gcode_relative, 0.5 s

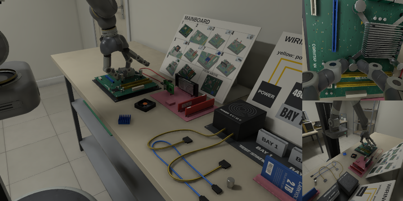R 504 126 60, 17 1 -98, 98 8 17, 13, tips 0 -20 176, 30 124 158, 0 17 178, -30 120 161. Camera 143 -760 434, 44 76 -47, 86 -51 -2

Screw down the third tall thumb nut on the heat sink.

G91 G1 X0.3 Y0.4 Z0.3 A0.0 B0.1 C-34.9 S0.0
M100 (thumb) 0.0 3.5 -1.2
M100 (index) 0.0 -12.9 10.5
M100 (middle) 0.0 -5.7 -2.2
M100 (ring) 0.0 -15.5 11.7
